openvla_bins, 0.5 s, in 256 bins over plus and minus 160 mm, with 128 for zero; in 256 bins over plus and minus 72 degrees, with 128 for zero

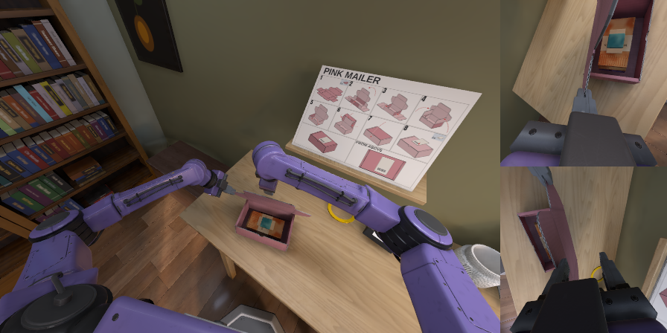R 78 61 613, 14 37 92, 31 -90 31, 59. L -81 107 739, 54 43 73, -30 90 -31, 2. Base. Camera 767, 0 -70 -71

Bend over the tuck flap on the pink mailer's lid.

119 162 129 128 128 128 160 128 128 128 128 128 128 0 128 128 128
